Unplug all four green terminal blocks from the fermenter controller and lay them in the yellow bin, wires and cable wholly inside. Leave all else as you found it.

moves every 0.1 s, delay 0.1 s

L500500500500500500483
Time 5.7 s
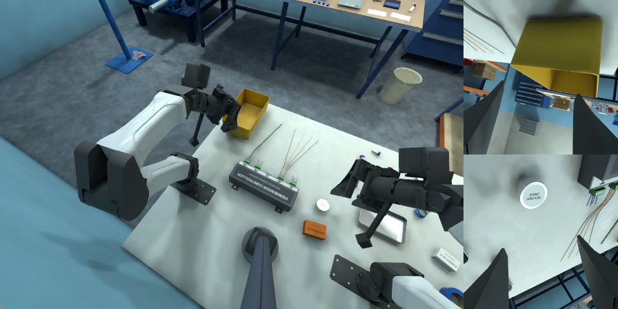C558 R576631303478580556413458527075 L498630370568562539445506584075

L503500495498498502500
L508500487495494505472
L514500479493490509500
L518499474492487511500
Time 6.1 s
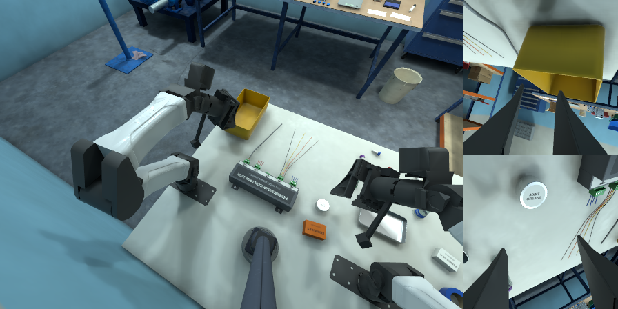C558 R576631303478580556413458527075 L501631366562568539441508580034

L520500472491485513500
L520503470490484513500
L520507469489484514500
L520510469490484514500
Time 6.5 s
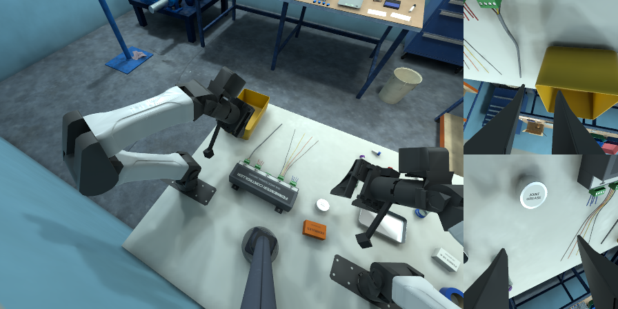C558 R576631303478580556413458527075 L508632356544581539427507568034

L520511470490485514500
L519512472491485513500
L516513476492488511500
L512514481494490509500
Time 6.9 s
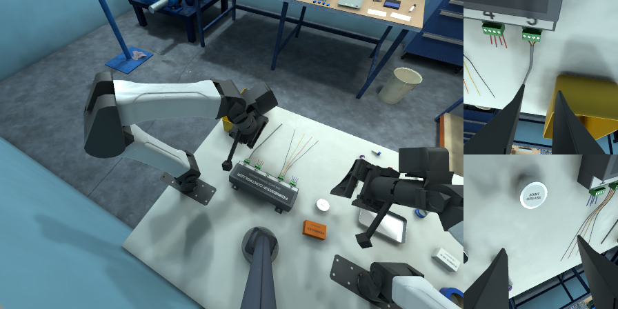C558 R576631303478580556413458527075 L514637346525590535416503554034

L507511488496494506500
L504506494
hold
hold
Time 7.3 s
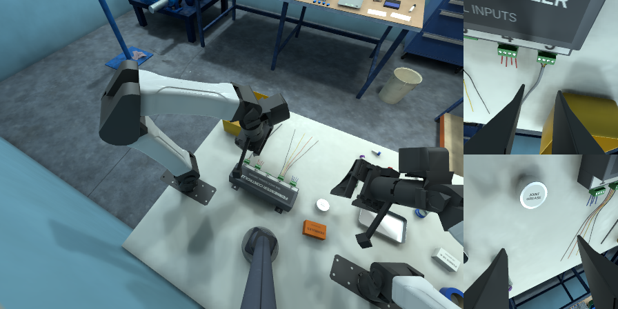C558 R576631303478580556413458527075 L515640343519593532413501550034

L501499500
L500505498
L498512497500499500500
L496520496
L494526495
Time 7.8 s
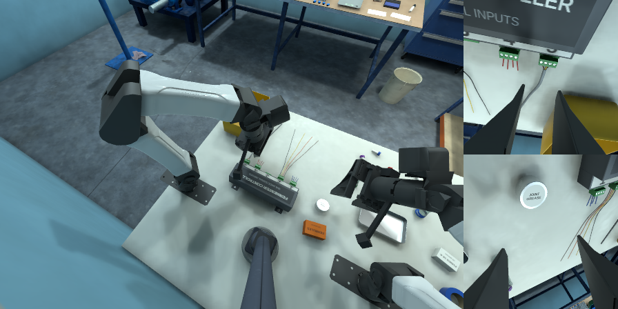C558 R576631303478580556413458527075 L515643342519593532413501549034

L495526496
L498523499
L499520500
L499518500501499500466
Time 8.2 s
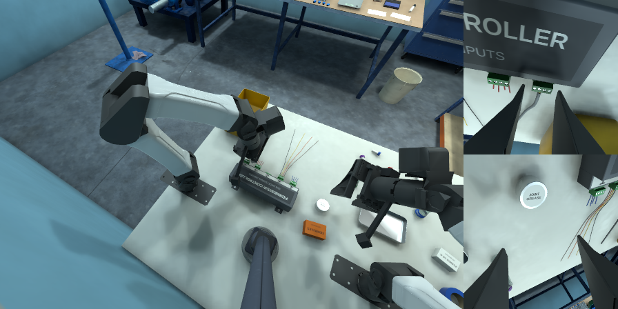C558 R576631303478580556413458527075 L515650341520593532413501549034

hold
L499506500
L499505500
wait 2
L510498509505498496500
L520490519509497491500
L530483528513495486500
L540476537518494482500
L547470544521492478500
L554463551525490474500
L559458557527489471500
L564452562530488469500
L567448565531487467500
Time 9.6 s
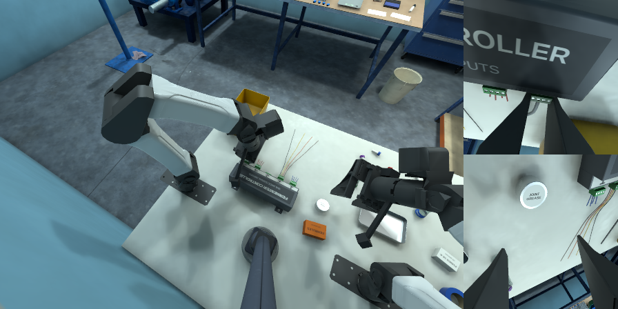C558 R576631303478580556413458527075 L515651343520592534412501548019

L569445567532486465500
L569444566532486465500
L568444565
L553451548
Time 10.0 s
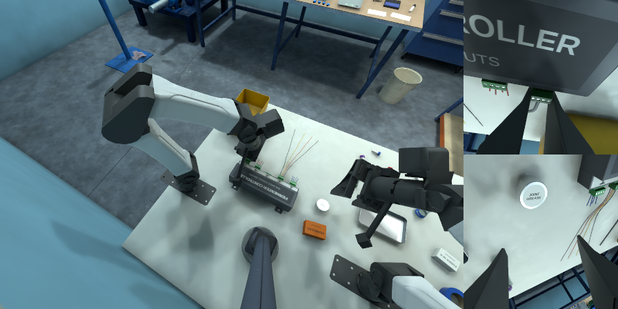C558 R576631303478580556413458527075 L526644354532579552410509542019

hold
hold
hold
hold
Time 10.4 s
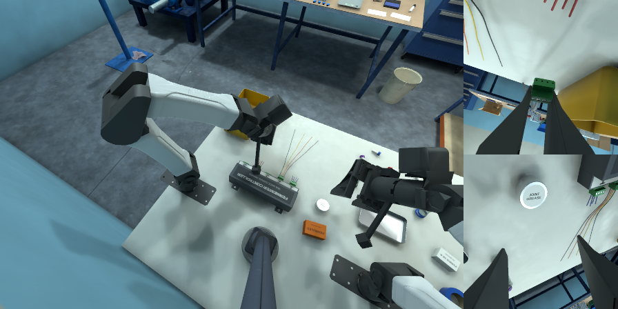C558 R576631303478580556413458527075 L531640358538572559409515540019

L506474507500500495500
L506458506496502494500
L504441504492504493500
L502435501490506493500
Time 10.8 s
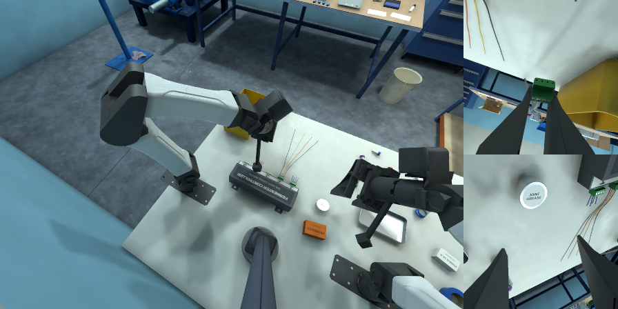C558 R576631303478580556413458527075 L532632359540572556410519540019

L499436499489505493500
L498441498489503494500
L496451497490497495500
L496463497492492497500
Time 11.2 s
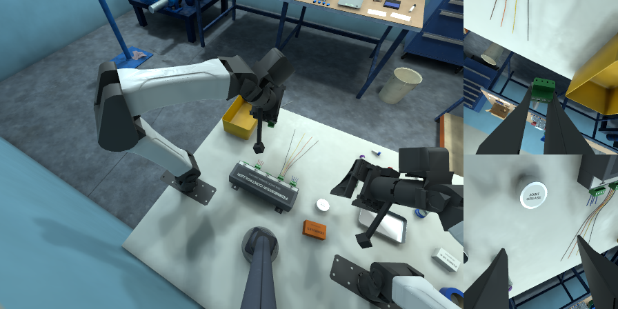C558 R576631303478580556413458527075 L532613359548575545414530541019

L496477496494486498500
L496487496495481499500
L496492496496478500500
L497494494496478500500
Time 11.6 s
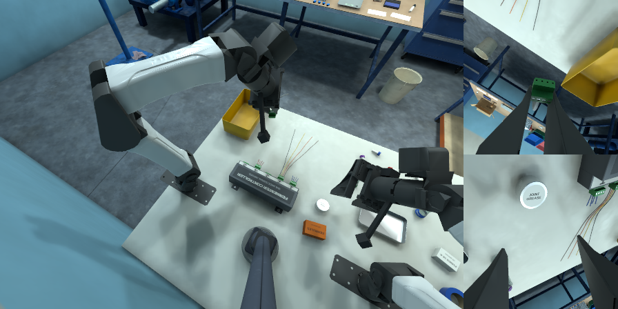C558 R576631303478580556413458527075 L530605357541578548409535521019

L496494494496478500500
L496494494497477500500
L496494495497477500500
L497495495498478500500
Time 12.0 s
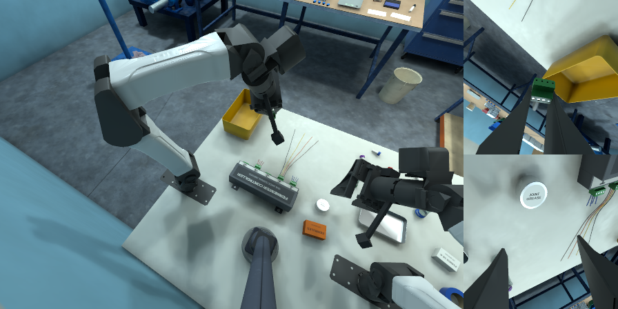C558 R576631303478580556413458527075 L529604356529580552406535498019

L497496495498480500500
L497496496498483500500
L498497498499489500500
hold
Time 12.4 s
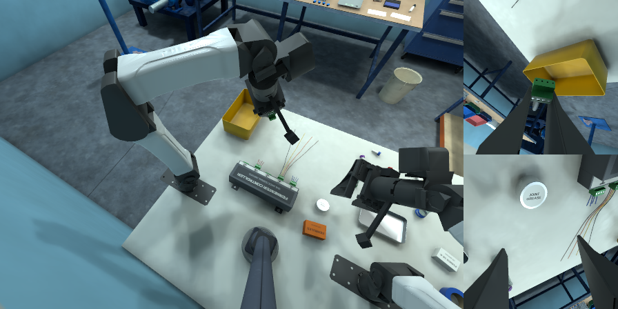C558 R576631303478580556413458527075 L527603354517582555410535475019

L501498500
hold
hold
hold
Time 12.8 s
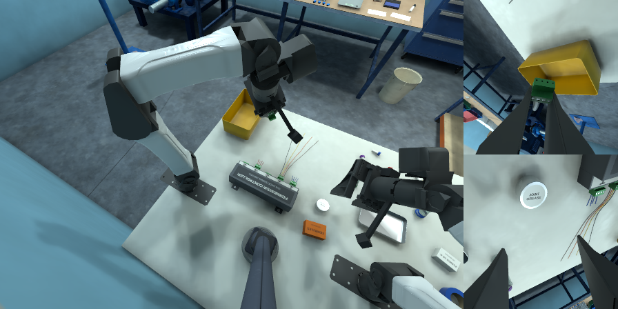C558 R576631303478580556413458527075 L527603354516582555410535474019

hold
hold
hold
hold
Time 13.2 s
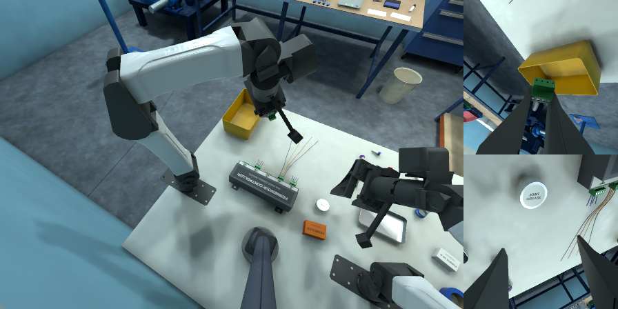C558 R576631303478580556413458527075 L527603354516582555410535474019

hold
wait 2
L499506509498499501500
L496515518494499502500
L494524526491500503500
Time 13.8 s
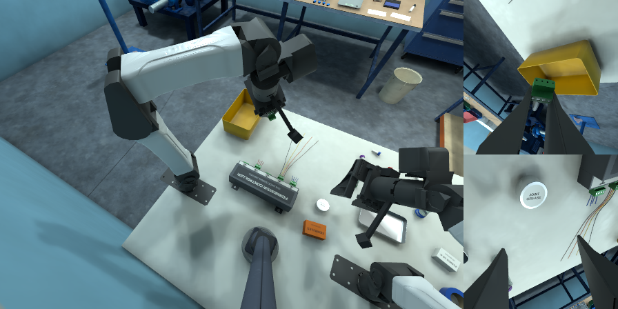C558 R576631303478580556413458527075 L527604356515583553410534473019

L492531530490502504500
L491531529490506504500
L489528527491510504500
L487522523493515504500
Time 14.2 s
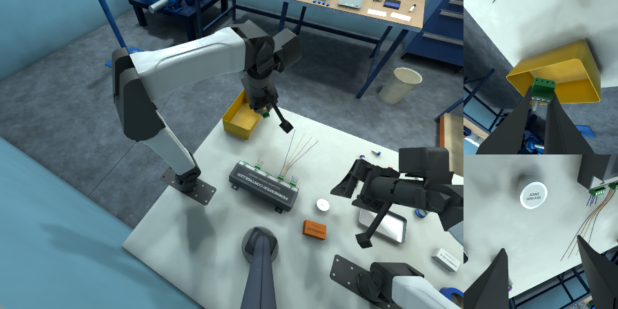C558 R576631303478580556413458527075 L524613365514589543407527474019

L486518519495519505500
L486516516496522505500
L486515515496523506500
L486515515496523506500
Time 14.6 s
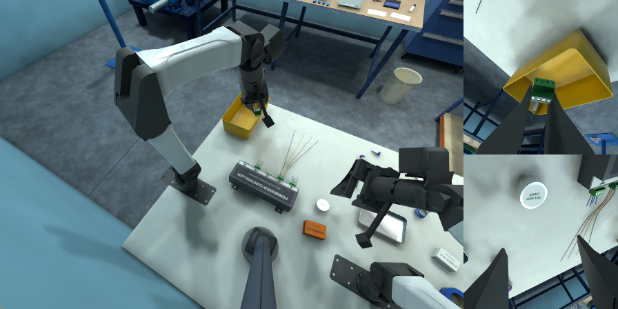C558 R576631303478580556413458527075 L519618371518592535402520496019

L486514514497523505500
L488513514498524504500
L489511514498524504500
L491512513499524505500
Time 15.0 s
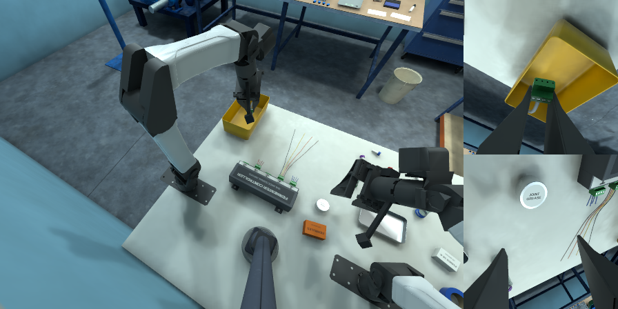C558 R576631303478580556413458527075 L514622375520594526404514523019

L493511513499524504500
L495508513500524503500
L496506514501524503500
L496506514501524503500
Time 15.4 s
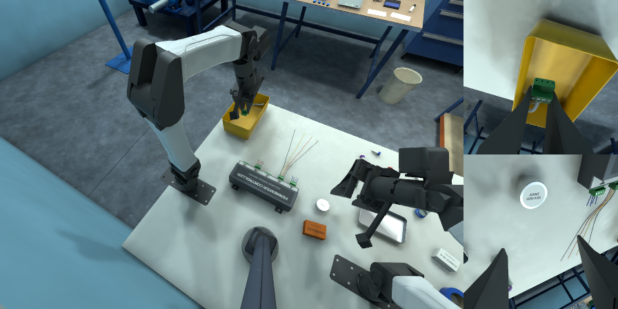C558 R576631303478580556413458527075 L511626378521596519413510549019

L495508513501524503500
L495509512500523504500
L495510511500524504500
L497513510501524504500
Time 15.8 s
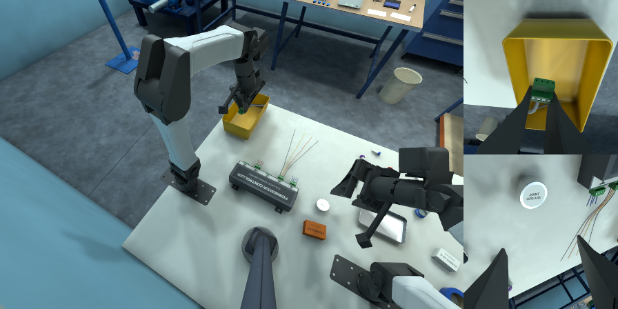C558 R576631303478580556413458527075 L509629381521597514429505571019

L497517509501524503500
L500523508501524503500
L501531505500524503500
L501538502500524503500
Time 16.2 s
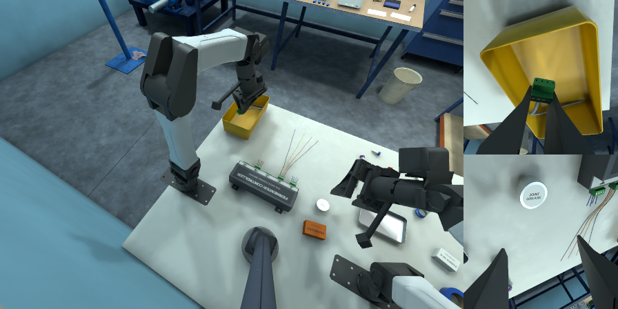C558 R576631303478580556413458527075 L509635384520597510452501588019

L501541501500523503500
L502541500500520502500
L503541500500517501500
L503537499499512500500
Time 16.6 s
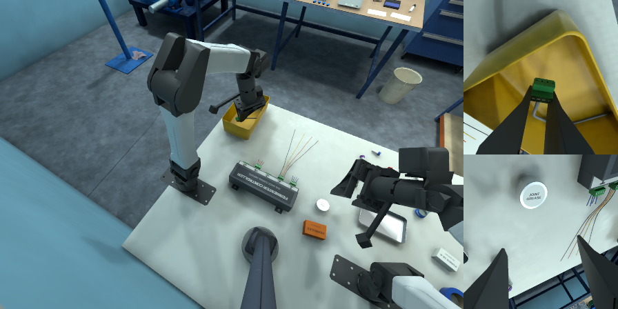C558 R576631303478580556413458527075 L509648385519598506473500596019

L503530499
L503520499500504499500
hold
hold
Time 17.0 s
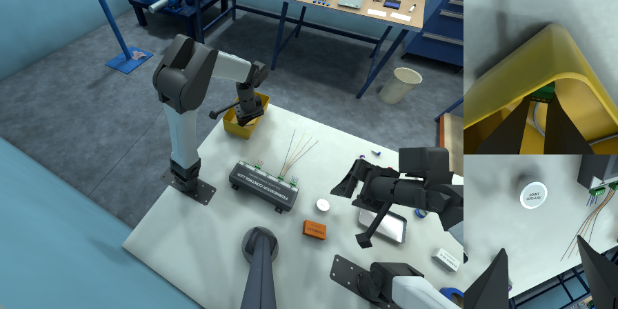C558 R576631303478580556413458527075 L508654384519598505478500598019

hold
L504504499499502500511
hold
hold
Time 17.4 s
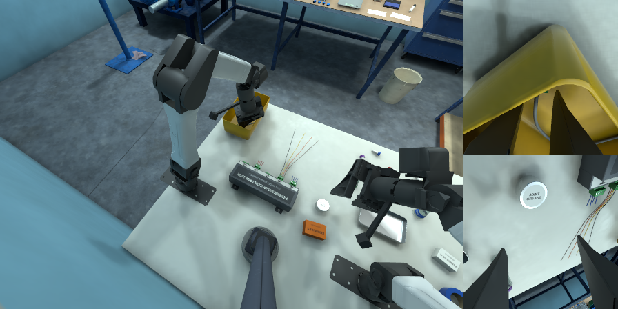C558 R576631303478580556413458527075 L508654384519598504479500598030

L503504500
hold
hold
hold
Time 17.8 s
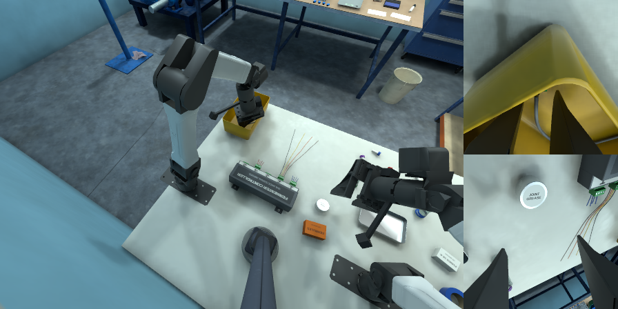C558 R576631303478580556413458527075 L508654384519598505479500598030

L503487500500497499500
L503470500500494498500
L504452498501490497500
L507441496503487496500
L512442488504484495500
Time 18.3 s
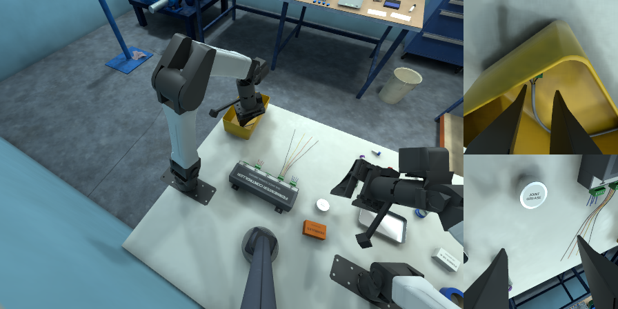C558 R576631303478580556413458527075 L509646384519598505471501596030

L518452477504483495503
L523468462504483496500
L528481451503482496500
L530491444503481496500
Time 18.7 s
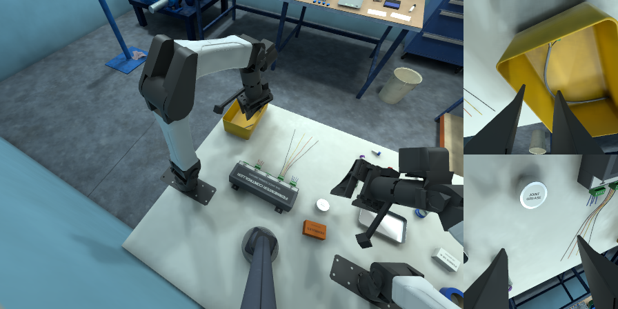C558 R576631303478580556413458527075 L515632376523596513453499588033

L530499440503480496500
L530506439504480496500
L532510439504480496500
L532514440504480496500
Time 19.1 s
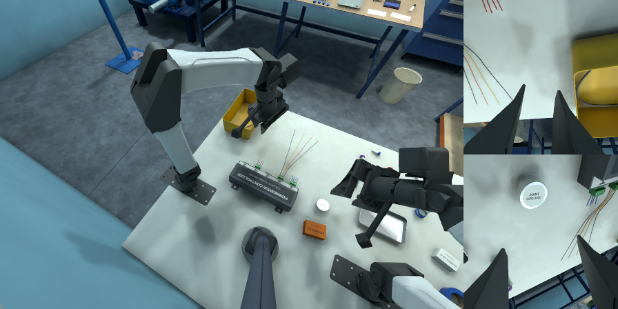C558 R576631303478580556413458527075 L526632356523595521434499575033

L531517441504480495500
L529522445503481496500
L525525449503483498500
L519526459503486499500
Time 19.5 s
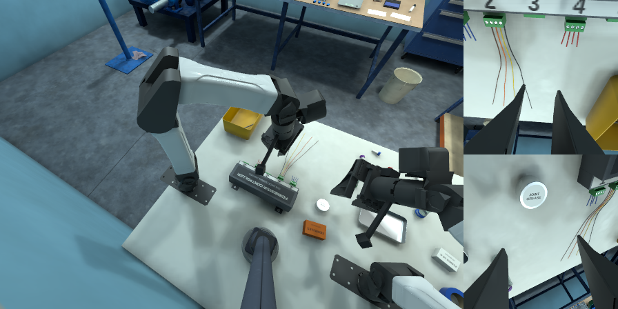C558 R576631303478580556413458527075 L537636336523593530419501558033

L515522469502490499500
L510514482
L506508491501497499500
hold
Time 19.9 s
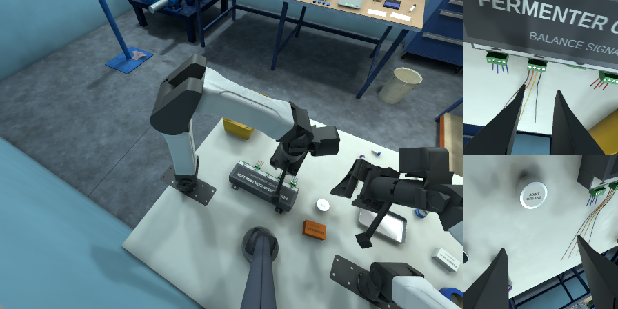C558 R576631303478580556413458527075 L542642326520592533413501549033

hold
L502510499
L503517498
L502522498
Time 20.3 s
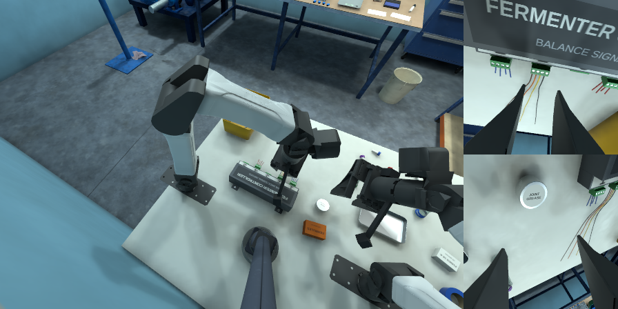C558 R576631303478580556413458527075 L542644326521592534413502549033

L500524499501500500500
L500522500
L500520501501500500467
hold
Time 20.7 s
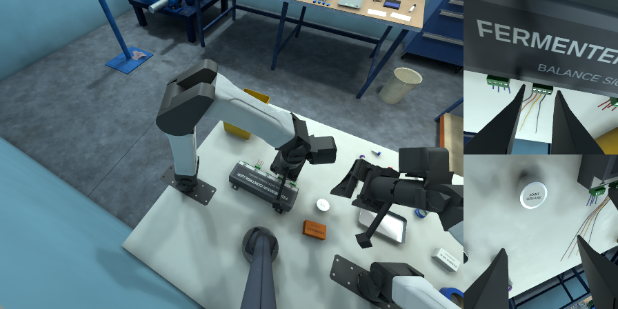C558 R576631303478580556413458527075 L543650326521592534413502549033

L499507500
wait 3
L508499510505498497500
L516493519509496493500
L524487527512494489500
L531482535516492485500
L536478542519490482500
L541473549522488480500
L545469555525487477500
L548465560527486475500
L551462563528485474500
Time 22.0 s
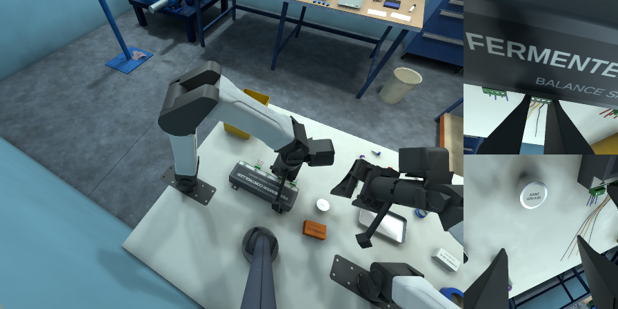C558 R576631303478580556413458527075 L543651327521591536412502547019

L552460565529484473500
L552460565
L551460563528484473500
hold
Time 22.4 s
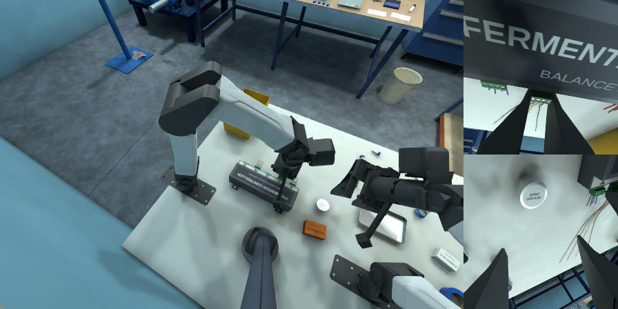C558 R576631303478580556413458527075 L549648337527583549409505541019

L520478519
hold
hold
hold
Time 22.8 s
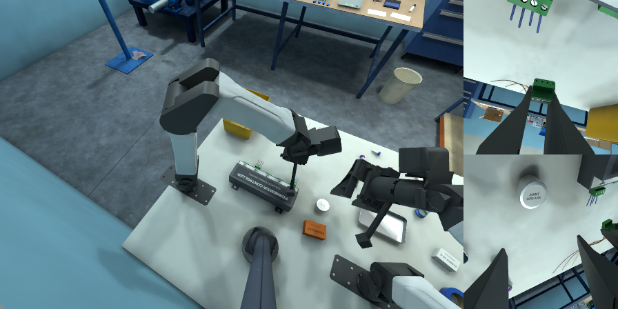C558 R576631303478580556413458527075 L555643342532574559408510537019

L502476508501500494500
L497460511499501493500
L492443513496502492500
L487434513494504493500
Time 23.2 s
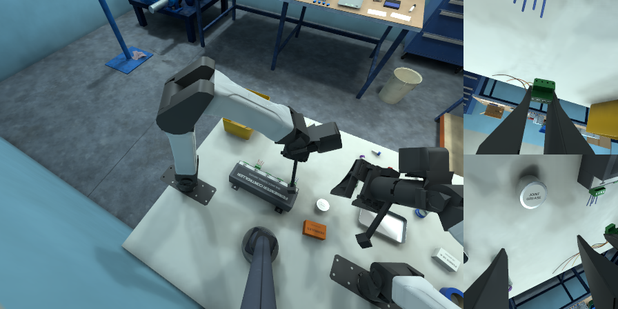C558 R576631303478580556413458527075 L554637345535573559408513538019

L484431512493505493500
L481432512493505494500
L479432512493505494500
L478431513493505495500
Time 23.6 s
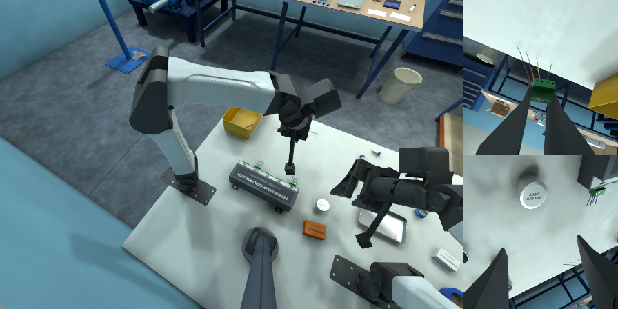C558 R576631303478580556413458527075 L549616349543575551412523541019

L476432513494504495500
L475435514494502495500
L471446515495498495500
L466457518496493496500
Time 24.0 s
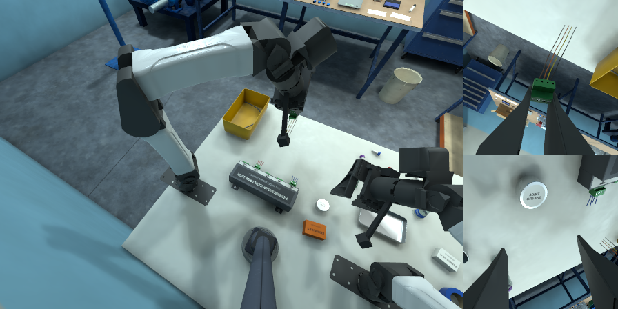C558 R576631303478580556413458527075 L542595354548576543414530542019

L461470521497487497500
L459479523498482498500
L458485522498480498500
L459488522498479499500
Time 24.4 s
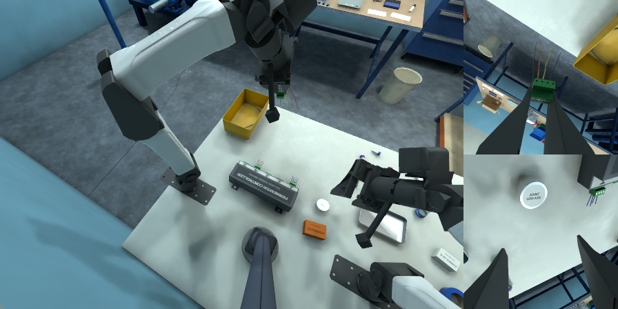C558 R576631303478580556413458527075 L528586362541577548409534524019

L461489521499480499500
L466491519499482499500
L476493512500488499500
L486494506500493499500
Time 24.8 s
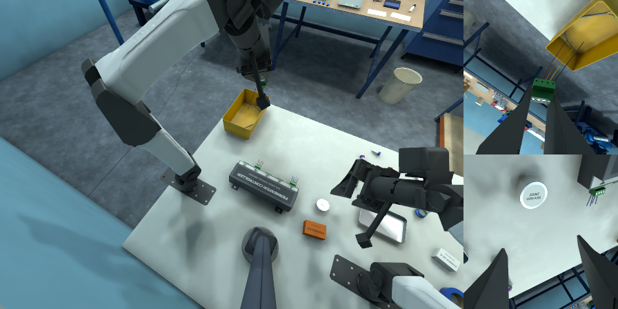C558 R576631303478580556413458527075 L518585368532578554406534506019

hold
hold
hold
hold
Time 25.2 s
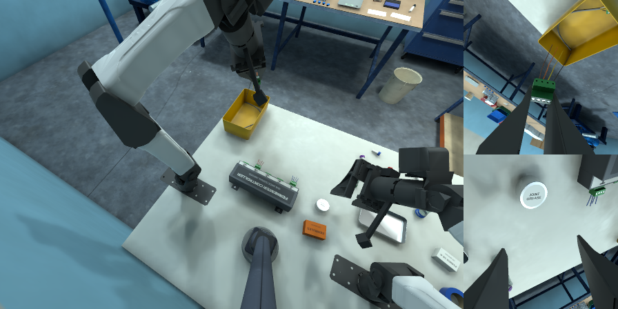C558 R576631303478580556413458527075 L516584368530579554406534503019

hold
hold
hold
hold
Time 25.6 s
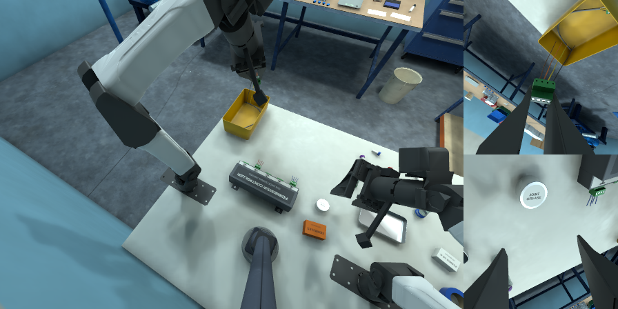C558 R576631303478580556413458527075 L516584368530579554406534503019

hold
hold
hold
hold
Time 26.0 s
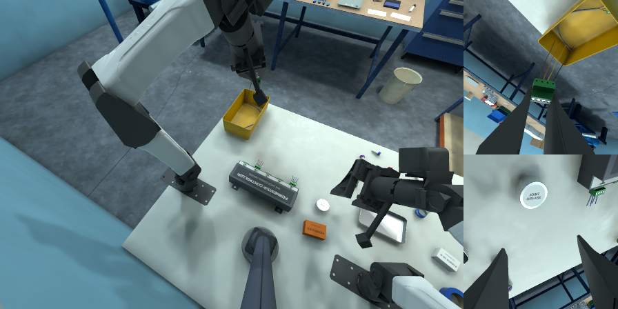C558 R576631303478580556413458527075 L516584368530579554406534503019

hold
hold
hold
hold
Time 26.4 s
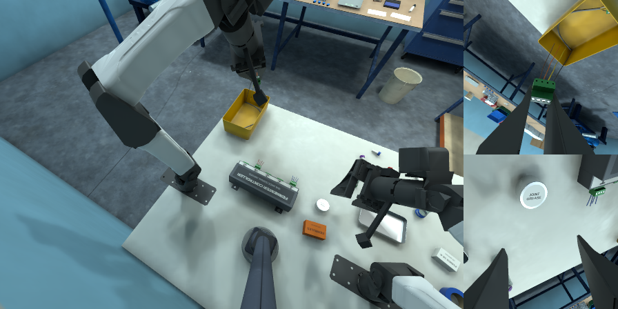C558 R576631303478580556413458527075 L516584369530579554406534503019

hold
hold
hold
L494507504499498501500
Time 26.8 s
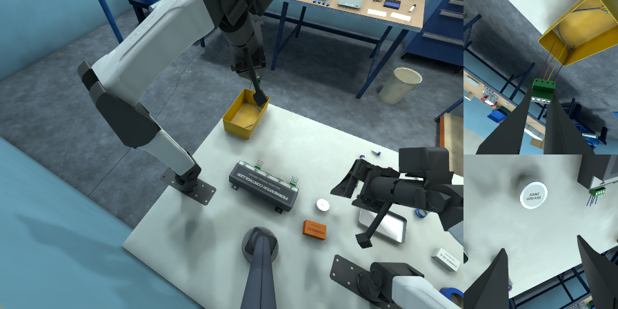C558 R576631303478580556413458527075 L516584369530579554406534503019

L491519507496497503500
L487532511493496506500
L485538513492496507500
L484539517491497507500
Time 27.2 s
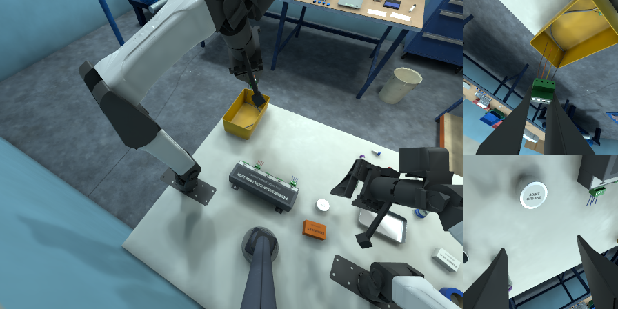C558 R576631303478580556413458527075 L513591371524582551404529498019

L484539519491499507500
L487536519492504507500
L491532517494510507500
L496527515495516506500
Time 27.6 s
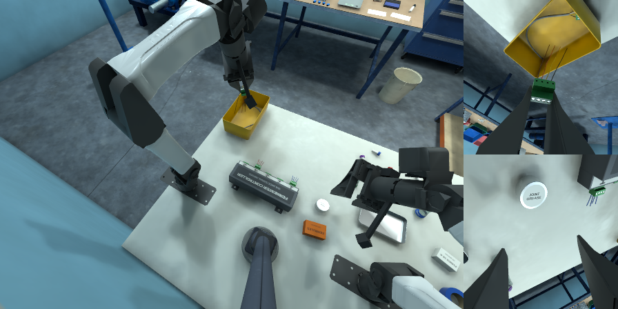C558 R576631303478580556413458527075 L508603376517589543402521496019

L499525513496520506500
L501524511496523506500
L501524510497524507500
L502524510497524507500
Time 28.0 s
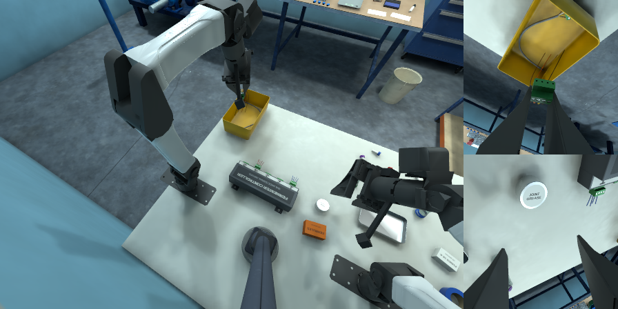C558 R576631303478580556413458527075 L507611381520592534403513522019

L503524511497524507500
L504525510497524506500
L504525509497524506500
L504525508498525505500
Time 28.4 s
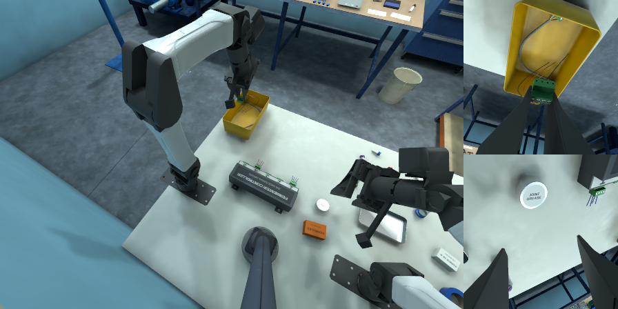C558 R576631303478580556413458527075 L508617383521594527411507545019

L504525507498525506500
L505526506499525506500
L505527506499524506500
L506531505499525505500
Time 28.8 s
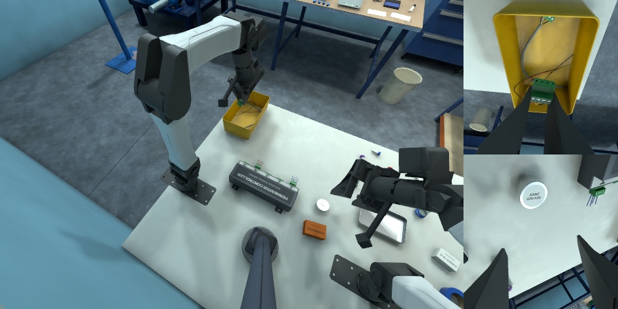C558 R576631303478580556413458527075 L509625386521596520427502568019

L507535504498525504500
L508544504498525504500
L508552504498524504500
L507555503499520503500
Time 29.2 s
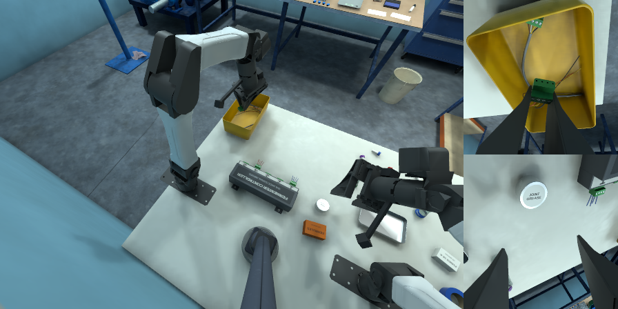C558 R576631303478580556413458527075 L511638388520597512451499587019

L506553501499516502500
L504543499499511501500
L503534498
L502522498
